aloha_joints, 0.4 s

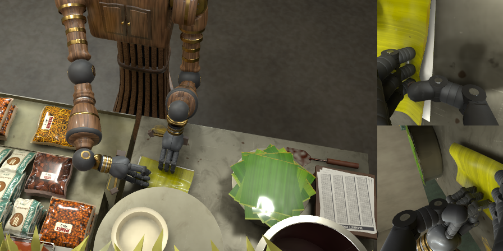R joints 57 -19 34 62 -80 102, 679 198 1048, -8 95 -29, -10 -30 -95, 38, tips 0 18 115, 23 74 147, 0 74 147, -23 74 147. L joints 16 5 115 7 -104 -2, 581 248 949, 45 -4 -89, -89 7 -45, 0, tips 0 -22 110, 23 -38 146, 0 -39 147, -23 -39 147. Torso joints 783. Camera 1224 320 2410, -49 -1 -87, -15 99 7
[0.274, 0.083, 2.003, 0.123, -1.811, -0.027, 0.00, 0.000, -0.022, 0.110, 0.023, -0.038, 0.146, 0.000, -0.039, 0.147, -0.023, -0.039, 0.147, 0.990, -0.329, 0.589, 1.087, -1.403, 1.781, 0.30, 0.000, 0.018, 0.115, 0.023, 0.074, 0.147, 0.000, 0.074, 0.147, -0.023, 0.074, 0.147, 0.783]

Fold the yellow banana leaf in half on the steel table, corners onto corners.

[0.278, 0.082, 1.991, 0.123, -1.815, -0.028, 0.00, 0.000, -0.022, 0.109, 0.023, -0.038, 0.147, 0.000, -0.038, 0.147, -0.023, -0.038, 0.147, 1.012, -0.325, 0.514, 1.085, -1.381, 1.741, 0.31, 0.000, 0.018, 0.114, 0.023, 0.074, 0.147, 0.000, 0.074, 0.147, -0.023, 0.074, 0.147, 0.783]
